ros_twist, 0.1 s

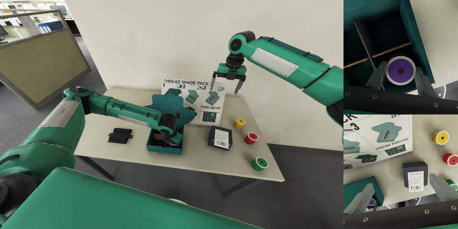R 685 -119 312, 0 0 -100, 0 -100 0, 110. L 466 93 72, 19 -8 -98, -40 -92 0, 54. Base. Head 14 46. Camera 135 20 649, 67 17 -72, 24 -97 0

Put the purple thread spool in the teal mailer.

right_twist: {linear: {x: 0.000, y: 0.000, z: 0.000}, angular: {x: 0.00, y: 0.00, z: 0.00}}
right_gripper: {position: 0.110}
left_twist: {linear: {x: 0.001, y: -0.001, z: -0.035}, angular: {x: 0.00, y: 0.00, z: 0.00}}
left_gripper: {position: 0.045}
cmd_vel: {linear: {x: 0.000, y: 0.000}, angular: {z: 0.00}}
head: {pan: 0.00, tilt: 0.00}
